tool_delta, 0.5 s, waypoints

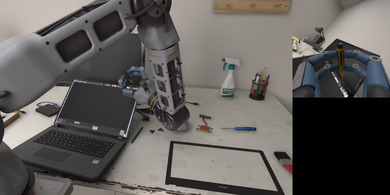R -77 257 782, -69 -37 62, 68 -60 41, 9, tips 18 -13 129, 18 12 129, -18 12 129, -18 -11 129. Base. Camera 499, 0 41 91, 100 -1 0

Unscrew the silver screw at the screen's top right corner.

R499497499533500500491t500507496i500490495m500487493r500513491
